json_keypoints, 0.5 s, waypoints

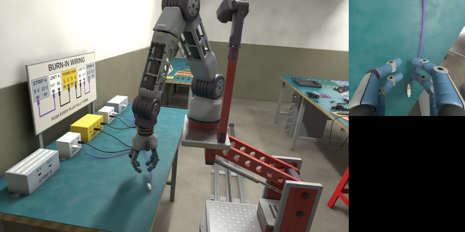R 518 353 48, 3 -10 -99, -92 -38 1, 19, tips 19 -18 147, 18 18 147, -18 17 147, -18 -17 147. Base. Camera 363 1203 570, 5 -94 -34, -99 -8 6
{"arm": {"points": [514.0, 365.0, 167.0, 536.4, 360.5, 47.6, 500.0, 345.5, 47.8], "thumb": [18.5, -17.8, 146.9], "index": [18.4, 17.5, 146.6], "middle": [-18.4, 17.4, 146.5], "ring": [-18.4, -17.1, 146.8]}, "base": [0.0, 0.0, 0.000]}

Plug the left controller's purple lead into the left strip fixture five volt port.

{"arm": {"points": [525.9, 431.4, 154.4, 542.5, 423.0, 34.2, 505.7, 407.8, 36.8], "thumb": [18.5, -18.1, 147.0], "index": [18.4, 18.1, 146.6], "middle": [-18.4, 17.7, 146.6], "ring": [-18.4, -17.2, 146.6]}, "base": [0.0, -0.1, 0.000]}
